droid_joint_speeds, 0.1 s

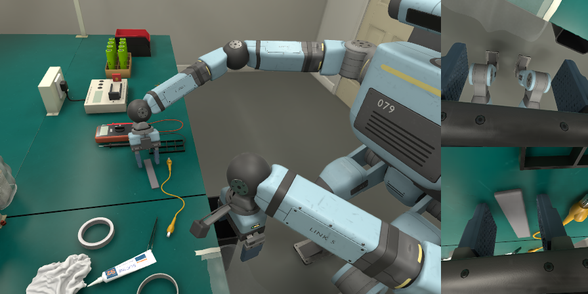R joints 85 36 -108 50 -57 67 -81, 778 -384 19, 2 37 -93, -100 6 0, 47. L joints 82 16 -77 74 79 -98 56, 691 65 161, 0 0 -100, 0 -100 0, 94. Torso joints 146. Camera 909 344 670, -38 -68 -63, -90 44 7

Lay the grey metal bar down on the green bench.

[0.17, 0.11, 0.00, 0.23, -0.05, 0.07, 0.16, 0.50, 0.00, 0.00, 0.00, 0.00, 0.00, 0.00, 0.00, 0.00, 0.001]
